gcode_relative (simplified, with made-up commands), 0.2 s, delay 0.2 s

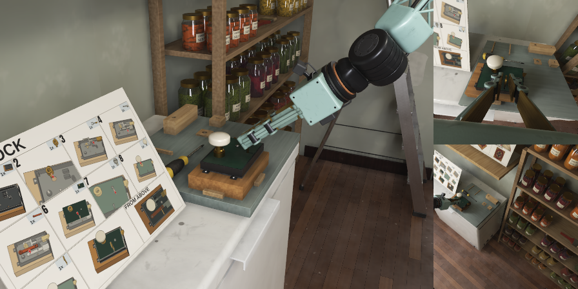R 903 535 125, 76 1 -65, 1 -100 0, 18. Camera 592 1430 559, 37 -82 -43, -91 -41 0

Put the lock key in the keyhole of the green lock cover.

G91 G1 X-11.8 Y-0.4 Z19.5 A0.0 B0.0 C0.0 S25.0
